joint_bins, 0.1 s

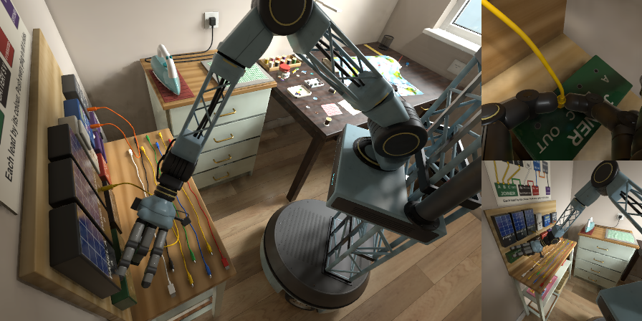R joints -12 53 27 104 -82 -31 -10, 617 589 858, 2 87 -49, -56 42 71, 5, tips 0 -16 156, 30 108 169, 0 12 158, -30 108 170. Torso joints 447. Base. Camera 335 702 1519, 18 -64 -75, -92 -37 10

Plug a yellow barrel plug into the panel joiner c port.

128 128 128 128 128 128 128 0 128 128 128 128 126 129 128 128 128 128 128 128 128 128 128 128
